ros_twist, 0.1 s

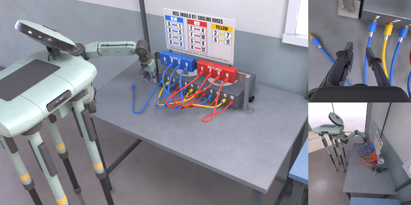R 714 -50 99, 20 3 -98, 15 -99 0, 30. Base. Camera -605 -1146 1210, 61 51 -60, 57 -81 -11

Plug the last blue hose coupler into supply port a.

twist: {linear: {x: -0.220, y: 0.102, z: -0.009}, angular: {x: -0.02, y: -0.03, z: 0.67}}
gripper: {position: 0.030}
cmd_vel: {linear: {x: 0.000, y: 0.000}, angular: {z: 0.00}}
